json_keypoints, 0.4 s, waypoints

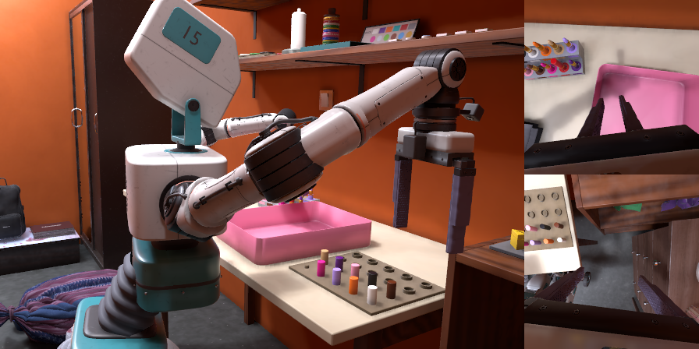R 390 -470 246, 0 0 -100, 0 -100 0, 128. L 510 349 140, 31 17 -94, 46 -89 -1, 35. Base. Camera -87 -1075 463, 30 94 -17, 95 -30 2
{"right": {"points": [389.6, -469.9, 366.1, 389.6, -395.9, 246.1, 389.4, -543.9, 246.2]}, "left": {"points": [473.0, 329.2, 252.3, 522.7, 325.0, 139.7, 497.1, 374.0, 140.2]}, "base": [0.0, 0.0, 0.000]}

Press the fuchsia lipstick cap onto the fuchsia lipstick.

{"right": {"points": [389.6, -470.1, 366.2, 389.6, -396.0, 246.2, 389.4, -544.0, 246.1]}, "left": {"points": [434.3, 191.0, 245.6, 483.4, 182.1, 133.0, 461.5, 232.8, 133.0]}, "base": [-0.2, 0.1, 0.000]}
